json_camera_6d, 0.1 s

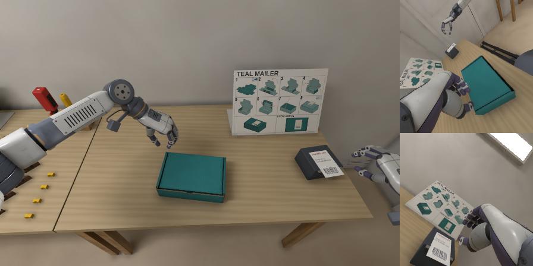R 502 92 619, -13 -5 99, -12 -99 -6, 28, tips 15 25 124, 21 68 125, 4 69 125, -12 69 122, -28 71 109. L -125 37 674, 0 66 75, -99 -8 7, 23, tips 15 -28 124, 21 -66 126, 4 -66 125, -12 -67 121, -28 -69 109. Base. Head 0 48. Camera 716, 0 -67 -74
{"right": {"position": [0.502, 0.092, 0.619], "rotation": [-0.984, 0.129, -0.122, -0.122, -0.991, -0.064], "gripper": 0.028, "thumb": [0.015, 0.025, 0.124], "index": [0.021, 0.068, 0.125], "middle": [0.004, 0.069, 0.125], "ring": [-0.012, 0.069, 0.122], "little": [-0.028, 0.071, 0.109]}, "left": {"position": [-0.125, 0.037, 0.674], "rotation": [-0.108, 0.743, -0.660, -0.994, -0.081, 0.072], "gripper": 0.023, "thumb": [0.015, -0.028, 0.124], "index": [0.021, -0.066, 0.126], "middle": [0.004, -0.066, 0.125], "ring": [-0.012, -0.067, 0.121], "little": [-0.028, -0.069, 0.109]}, "base": [0.000, 0.000, 0.000], "head": [0.002, 0.838]}

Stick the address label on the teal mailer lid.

{"right": {"position": [0.502, 0.101, 0.629], "rotation": [-0.984, 0.129, -0.122, -0.122, -0.991, -0.064], "gripper": 0.028, "thumb": [0.015, 0.025, 0.124], "index": [0.021, 0.068, 0.125], "middle": [0.004, 0.069, 0.125], "ring": [-0.012, 0.069, 0.122], "little": [-0.028, 0.071, 0.109]}, "left": {"position": [-0.125, 0.046, 0.684], "rotation": [-0.108, 0.743, -0.660, -0.994, -0.081, 0.072], "gripper": 0.023, "thumb": [0.015, -0.028, 0.124], "index": [0.021, -0.066, 0.126], "middle": [0.004, -0.066, 0.125], "ring": [-0.012, -0.067, 0.121], "little": [-0.028, -0.069, 0.109]}, "base": [0.000, 0.000, 0.000], "head": [0.003, 0.838]}
